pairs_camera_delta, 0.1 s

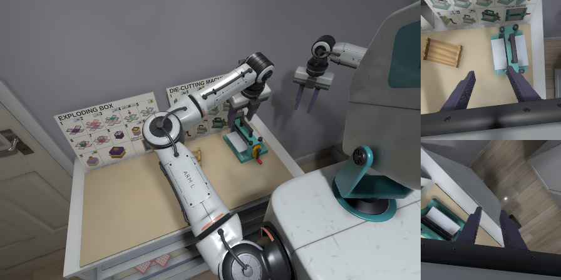R 392 -136 904, 5 68 73, 86 34 -38, 40. L 108 -73 792, -7 45 89, 91 -34 25, 70. Base. Camera 784, -6 -69 -73

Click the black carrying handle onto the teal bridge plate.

done
